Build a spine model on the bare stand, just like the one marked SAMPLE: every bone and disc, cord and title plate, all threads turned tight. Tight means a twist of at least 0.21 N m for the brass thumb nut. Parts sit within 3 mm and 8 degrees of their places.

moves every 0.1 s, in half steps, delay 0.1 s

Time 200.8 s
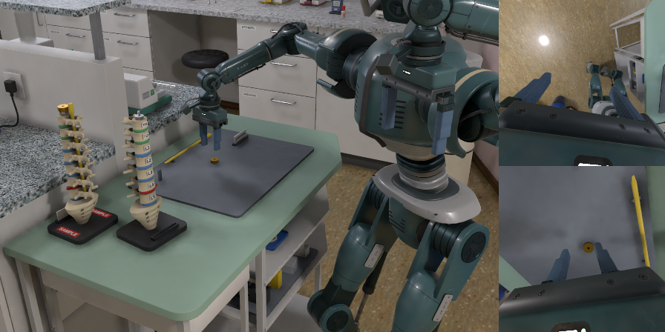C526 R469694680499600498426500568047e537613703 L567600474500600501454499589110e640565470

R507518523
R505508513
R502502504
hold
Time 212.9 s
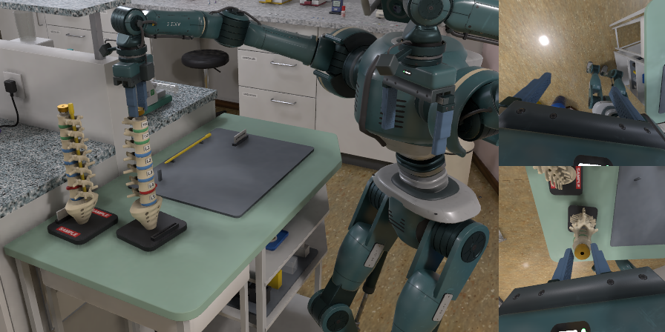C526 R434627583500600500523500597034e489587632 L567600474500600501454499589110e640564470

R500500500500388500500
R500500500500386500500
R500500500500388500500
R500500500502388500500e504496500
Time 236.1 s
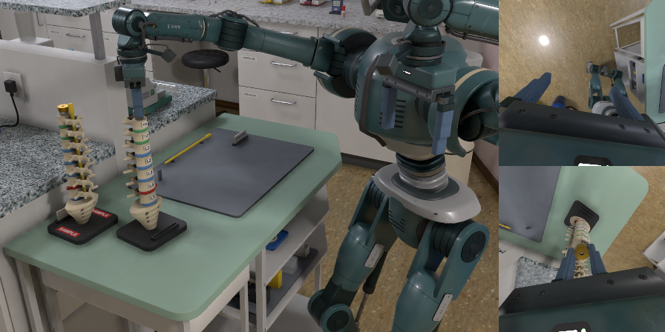C526 R434628583500600500511500401025e488590633 L567600474500600501454499589110e640564470

R500500498500610500500
R500500498498612500500
R500500500498614500500
R500500500498614500500
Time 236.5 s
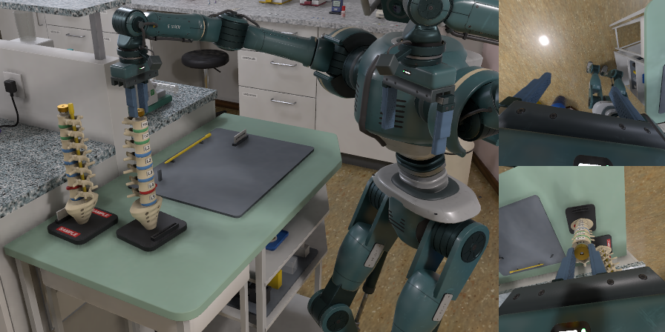C526 R434628583500600500437500422025e488590633 L567600474500600501454499589110e640564470

R500500498498614500500
R500500498498614500500
R500500498498612500500
R500500500498614500500
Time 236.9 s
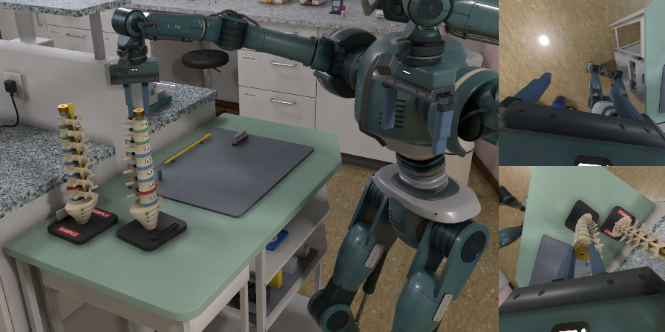C526 R434628583500600501400500495025e489590632 L567600474500600501454499589110e640564470

R500500500498614500500e504492504
R500500500498614500500
R500500498498614500500
R500500498498614500500
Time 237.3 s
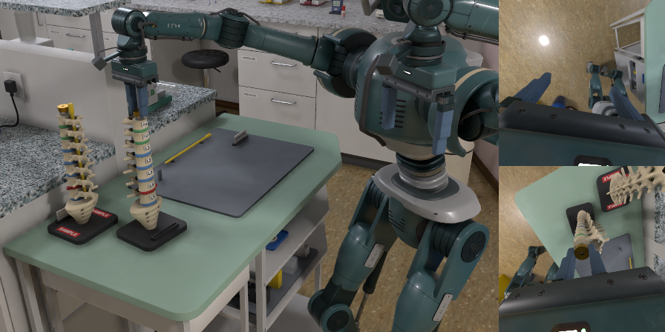C526 R434628583500600500429500570025e489589632 L567600473500600501454499589110e640564470

R500500498498614500500
R500500498498614500500
R500500498498614500500
R500500498498616500500
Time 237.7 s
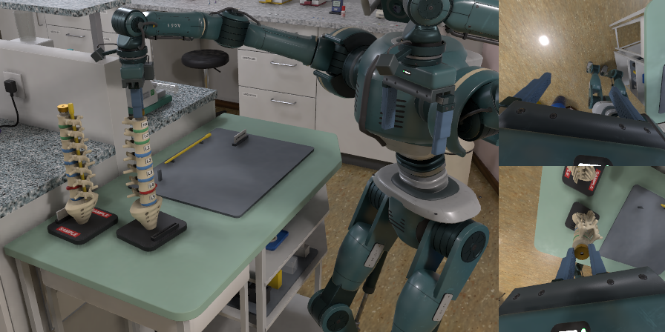C526 R434628583500600500505500600025e489588632 L567600474500600501454499589110e640564470

R500500498498616500500
R500500498498614500500
R500500498498614500500
R500500498498614500500e504490502
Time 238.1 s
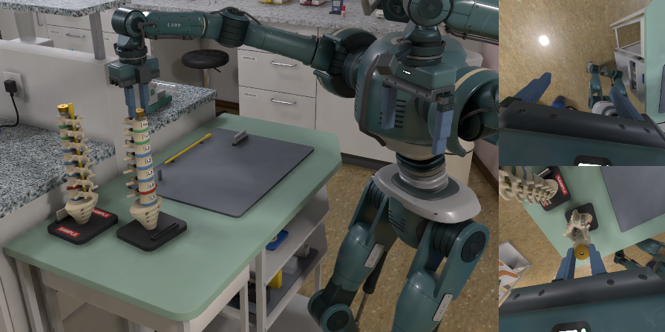C526 R434628583500600501577500563025e489588632 L567600474500600501454499589110e640564470

R500500498498614500500
R500500498498614500500
R500500498498614500500
R500500498498608500500
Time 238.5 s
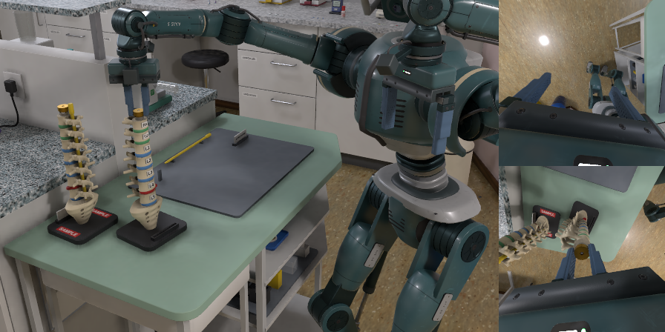C526 R434628583500600500599500485025e490586632 L567600474500600501454499589110e640564470

R500500498500568500500
R500500498500526500500
hold
hold
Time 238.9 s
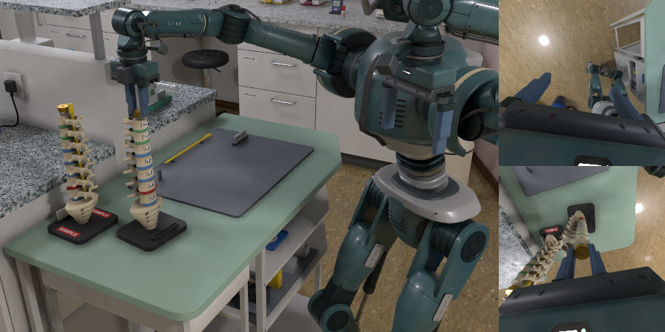C526 R434628583500600500585500448025e490586632 L567600474500600501454499589110e640564470

R500500498500502500510
R500500498500502500509
hold
hold
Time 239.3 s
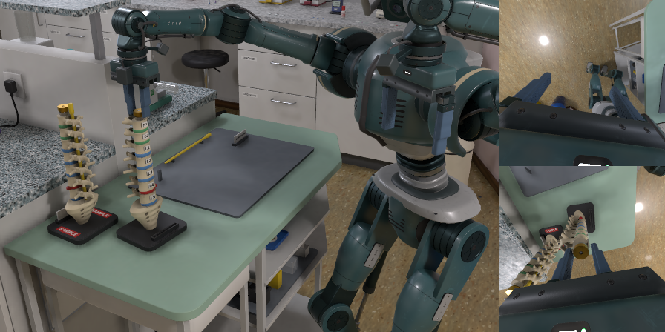C526 R434628582500600500585500447034e490585632 L567600473500600501454499589110e640564470

R500502502500492500500
R500502502500458500500
R500500500500420500500
R500500500500402500500
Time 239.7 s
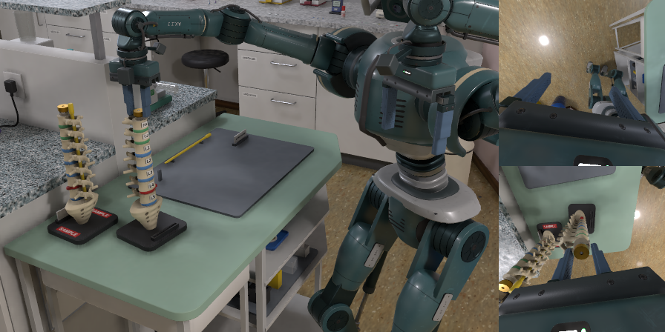C526 R434628582500600500594500465034e490586632 L567600473500600501454499589110e640564470

R500500500500396500500
R500500502500396500500
R500500502500398502500
R500500500500398502500
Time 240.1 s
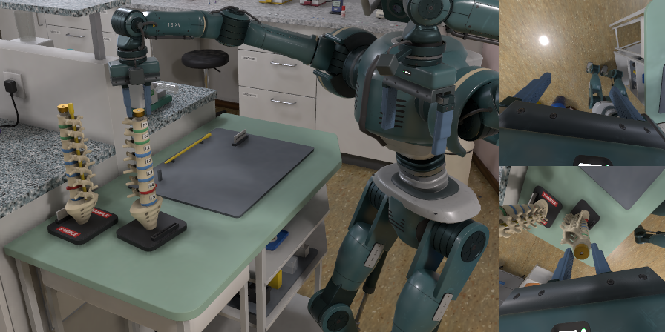C526 R434628583500600500592500539034e489587633 L567600473500600501454499589110e640564470

R500500500502406500500
R500500498502440500500
R500500498500478500500
hold
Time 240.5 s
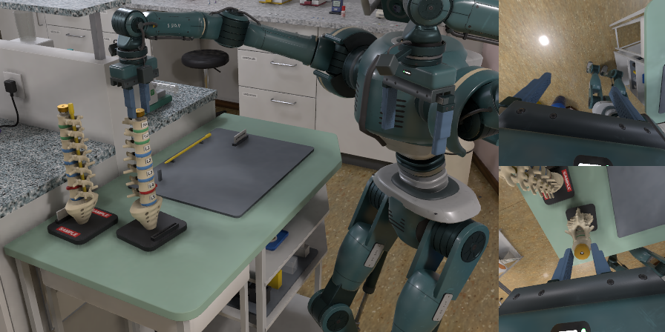C526 R434628582500600500558500581034e489588633 L567600473500600501454499589110e640564470

R500500502500500500482
hold
hold
hold
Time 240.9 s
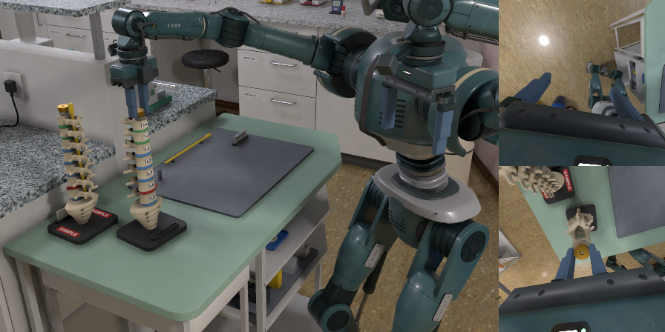C526 R434629583500600500557500582026e489588633 L567600474500600501454499589110e640564470

R500500500500508500500
R500500500500538500500
R500500500500572500500
R500500500500590500500e504490498
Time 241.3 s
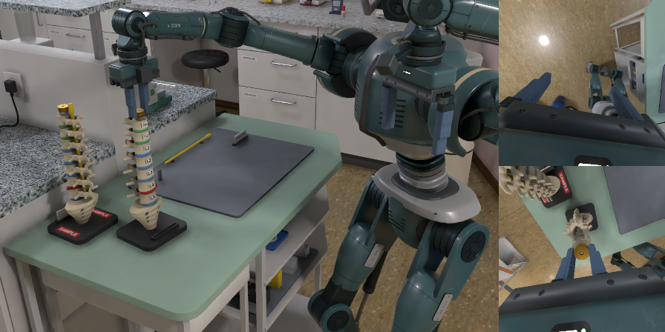C526 R434629583500600500571500570025e489588633 L567600473500600501454499589110e640564470

R500500500500586500500
R500500500500556500500
hold
R500500500500506500500
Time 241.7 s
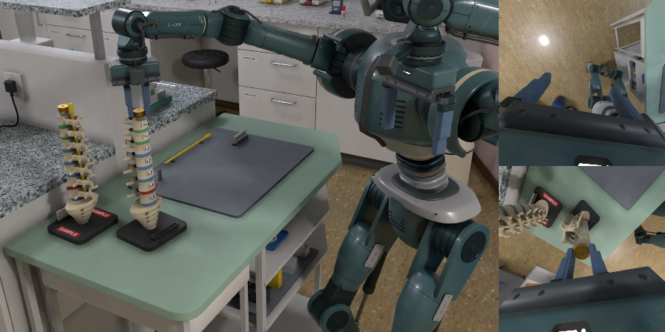C526 R434629582500600500596500529027e490586632 L567600473500600501454499589110e640565470

hold
R500500500500502500511
hold
hold
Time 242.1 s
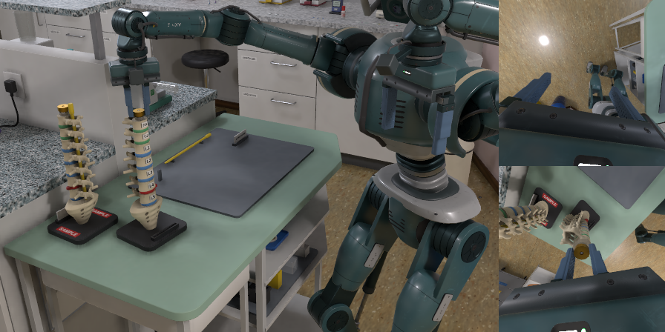C526 R434629583500600500596500528032e490586632 L567600473500600501454499589110e640565470

hold
R500496500
R500478500
R502460502
R506460519498502500500
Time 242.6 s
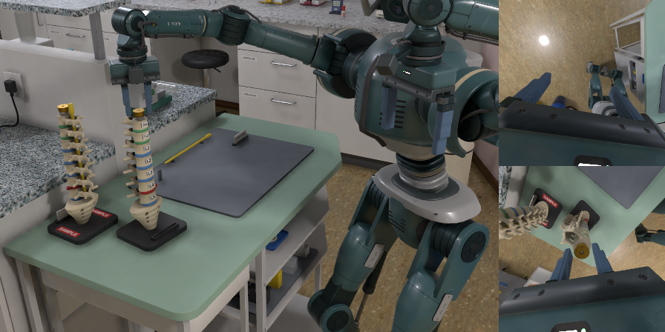C526 R434627583500600500596500528038e490586632 L567600474500600501454499589110e640565470

R507470541498506502497
R513498574496510502500
R520524601494514501500
R523540615494516501500
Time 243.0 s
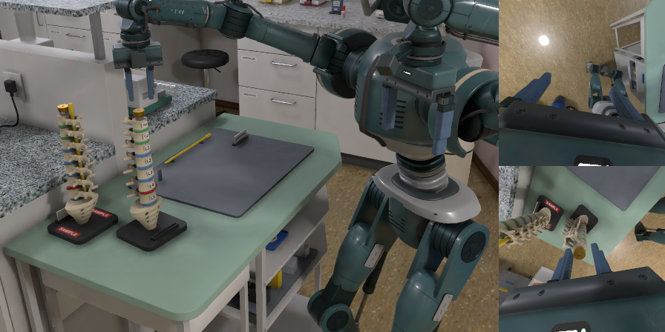C526 R436621591499600499597501524035e491584641 L567600473500600501454499589110e640565470

R522542617494516503500
R525540616494516503500
R525540616494516503497
R524542618496516502500
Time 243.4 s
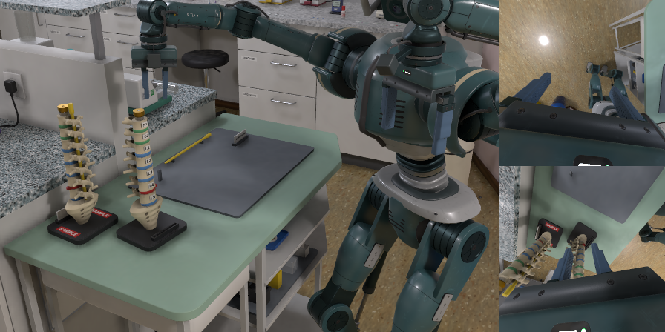C526 R441629616496600494599505512035e498591668 L567600473500600501454499589110e640565470

R522542617496516502500
R523542615496516504500
R523542615494516503500
R523546613496516504500
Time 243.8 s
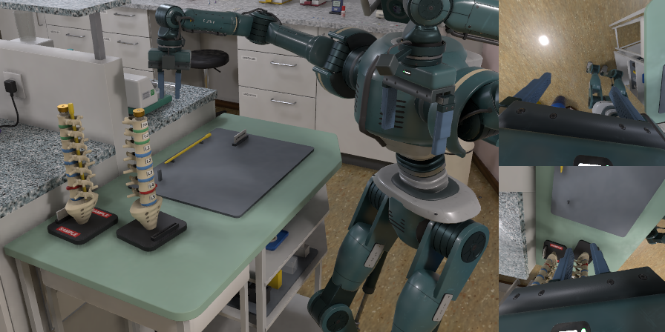C526 R445638641492599491600508500032e511601687 L567600473500600501454499589110e640565470

R521552611496516504500
R521558609496516504500
R520560607495516505500
R520566605495516505500e563538528
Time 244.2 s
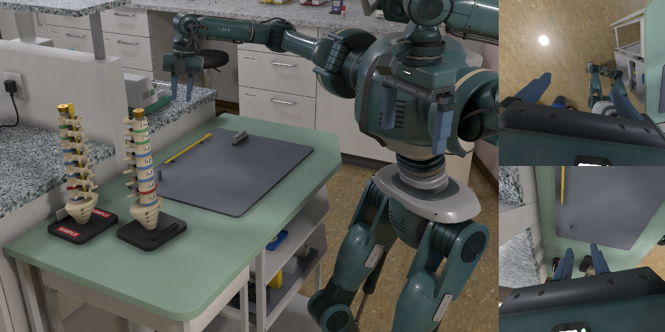C526 R450649665488599488599510488032e526611698 L567600473500600501454499589110e640565470

R520568603495516505500e558540521
R520568601497514506500e552534516
R520570603497514506500
R520570605497516506500
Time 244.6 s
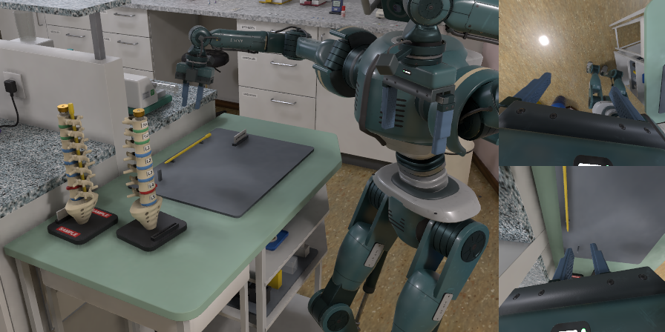C526 R454663688482597486596514476032e539618703 L567600474500600501454499589110e640564470

R518570603497516506500
R520570601497516506500
R520568603497516506500e510516501
R518566601497516506500e498516498
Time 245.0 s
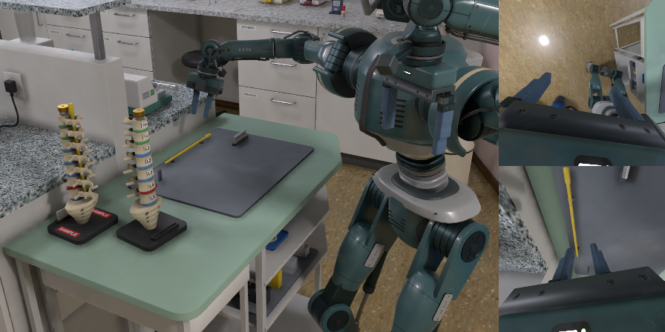C526 R458678710477596486592517465032e545621705 L567600474500600501454499589110e640564470

R517564595497514506500e487516494
R515554580499512506500
R511544564500510504500
R507530543500508502500
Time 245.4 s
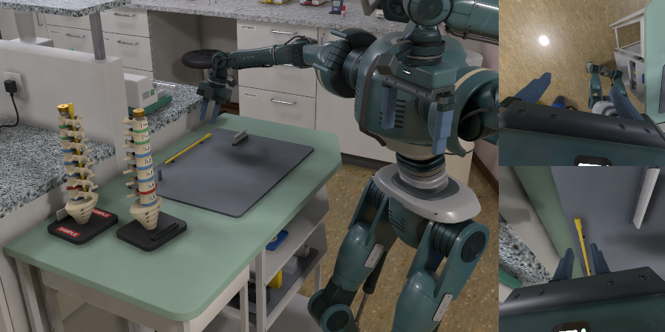C526 R462692731472595487587520455032e543625704 L567600474500600501454499589110e640564470

R503518527500504502500
R503508512
hold
R500500500
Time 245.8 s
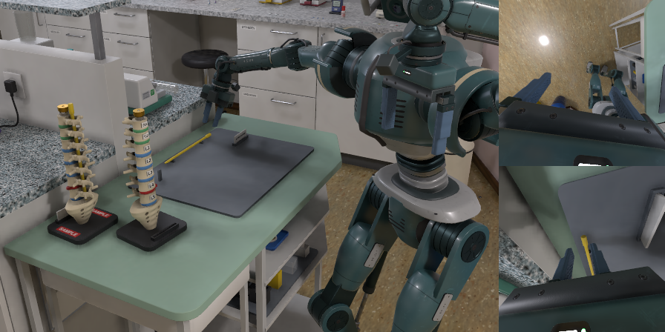C526 R463696737470594487585521452032e540626702 L567600474500600501454499589110e640564470

hold
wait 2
R498518500500502500494
R496536500500502500491e489536487
R496542500e488562478
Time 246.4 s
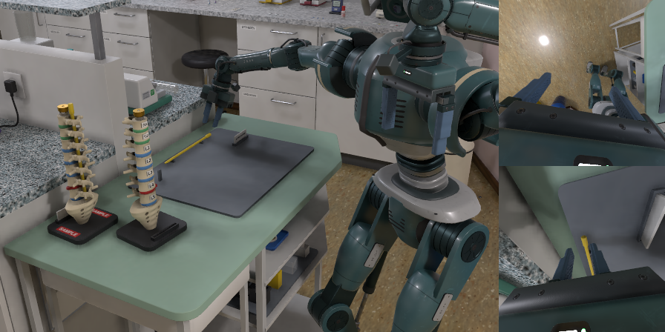C526 R463697737470595487585521452031e539626702 L567600473500600501454499589110e640564470

R496542498e485562476
R498532498e486538480
R498520498e491520489
Re496508496
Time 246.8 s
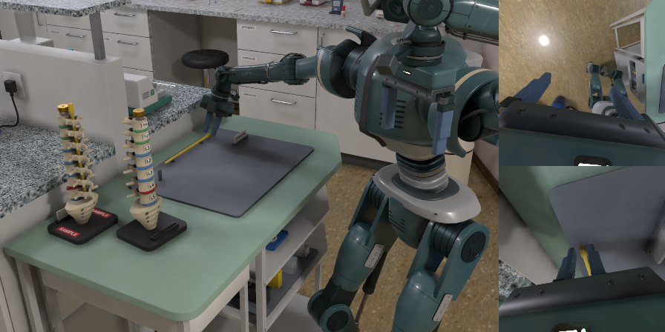C526 R463706737470595487585520451023e536637698 L567600474500600501454499589110e640565470

hold
hold
R500500500500500500486
hold
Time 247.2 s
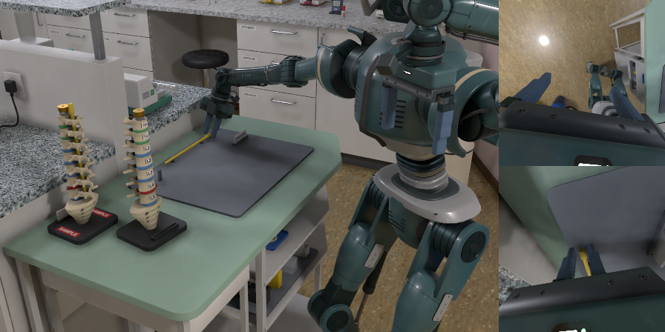C526 R463707737470595488585521451023e536638697 L567600473500600501454499589110e640565470

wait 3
R500500500500500500497
hold
hold
R500484500
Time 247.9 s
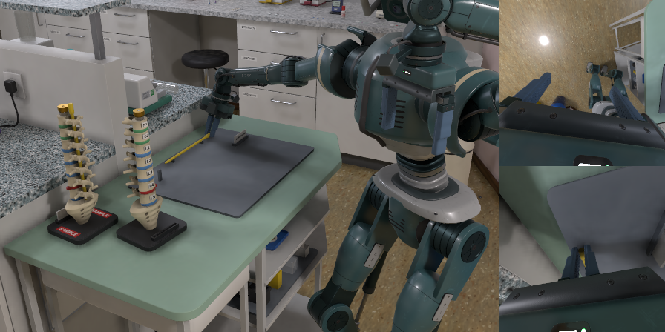C526 R463707737470595488585520451011e536638697 L567600473500600501454499589110e640565470

R500466500
R497450494502498498500
R492440483504494496500
R480428463511490493500
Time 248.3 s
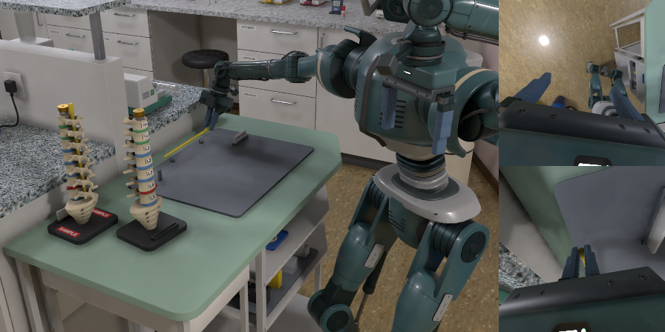C526 R462699736471595488585520452011e538635699 L567600474500600501454499589110e640565470

R470418448517486490500e503470510
R463412437520482488500e487466505
R464410433520482486500e476460501
R462410431522480486500e466452498
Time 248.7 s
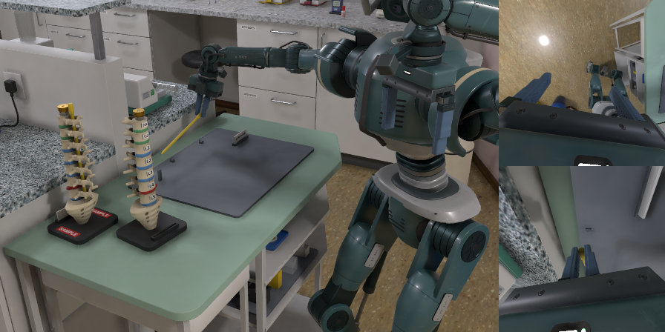C526 R456681725479598498592519465011e539629701 L567600474500600501454499589110e640564470

R462410433523480489500
R462408433523480491500
R462408431523480491500
R460408431523480493500
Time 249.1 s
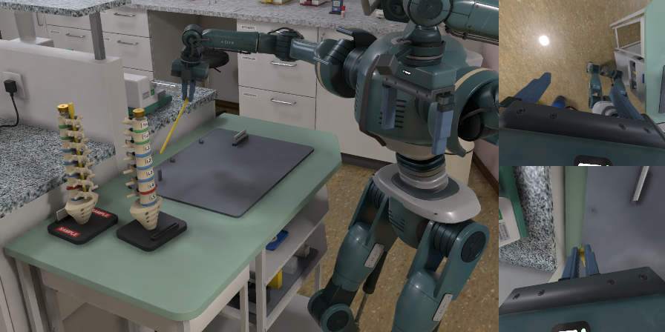C526 R447662710486598513597516482011e531618700 L567600474500600501454499589110e640564470

R460410433525480495500
R460408433525480495500
R462410433525480495500
R462410433525480497500
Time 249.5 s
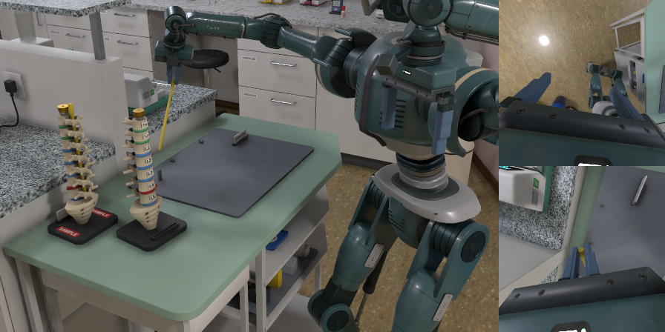C526 R439642695487595528599514499011e520606694 L567600474500600501454499589110e640564470

R462410429526478499500
R470412426526480499500
R479414421524480501500e467444452
R486416416524478503500e473446453
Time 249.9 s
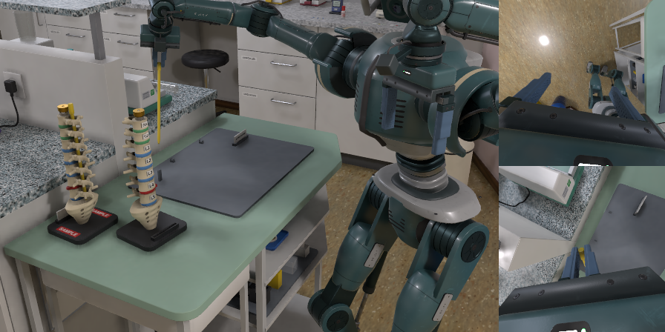C526 R432623679483588544598511517011e510594684 L567600474500600501454499589110e640564470

R492420410526478503500e478450451
R499424407526478503500e484446450
R503422406526478505500e488444448
R505422406525478507500
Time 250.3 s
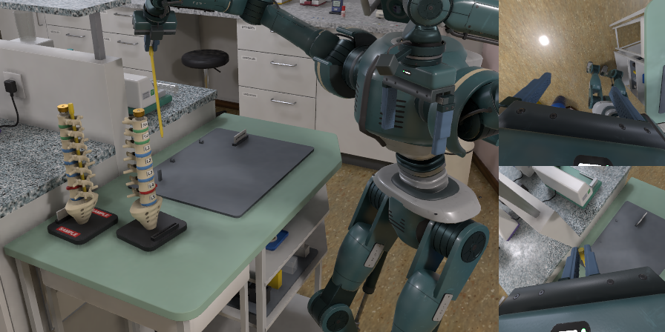C526 R431606660472578556593508535011e506582674 L567600473500600501454499589110e640565470

R503424404525478507500
R503424404525478509500
R503424404525478511500
R503424404523478511500
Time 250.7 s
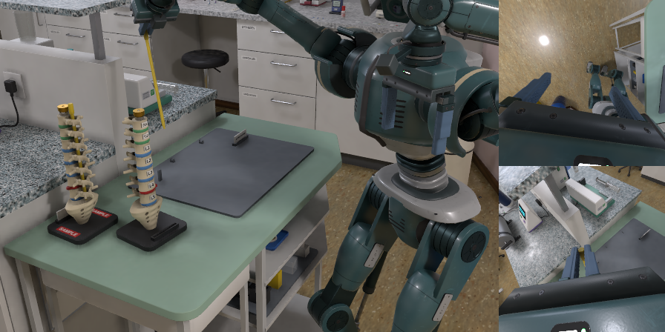C526 R432590639458564564586506551011e504572661 L567600473500600501454499589110e640564470

R501422403523476513500
R502424402523476513500
R502426402522476515500e512460429
R496434397522476517500e513466425
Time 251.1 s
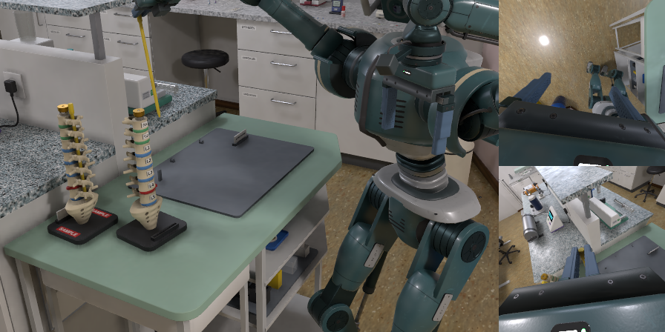C526 R432574618441549565575503566011e504563647 L567600474500600501454499589110e640564470

R490446394520476516500e509476425
R484464397518478514500
R481478407516480514500
R484488432511486511500
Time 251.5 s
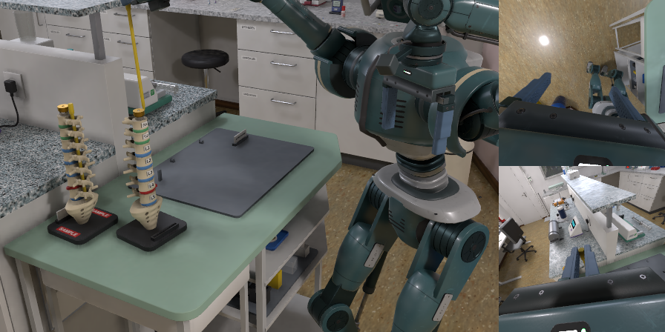C526 R430564595426532559563501578011e506558631 L567600473500600501454499589110e640564470

R489492456507490509500
R494496481
hold
hold
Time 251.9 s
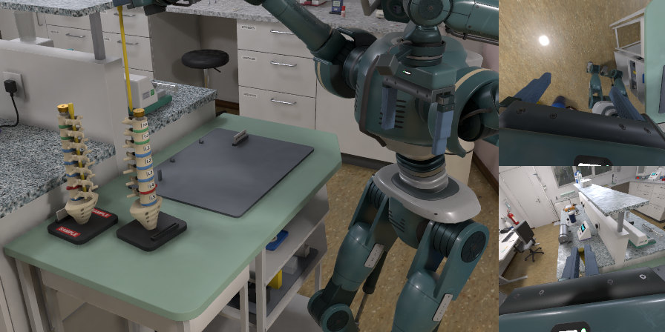C526 R428562587421526556558500581011e506559623 L567600473500600501454499589110e640565470

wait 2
R500510500
R500520500498500500500
R500526500
R500528500
